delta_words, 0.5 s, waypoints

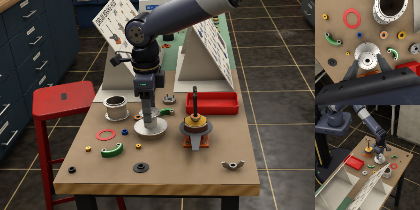R -57 506 886, -1 100 1, 13 0 99, 55. Camera 573, -3 48 88, 100 7 0

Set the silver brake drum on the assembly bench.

R right 1 down 1 tipaway 0 open 13
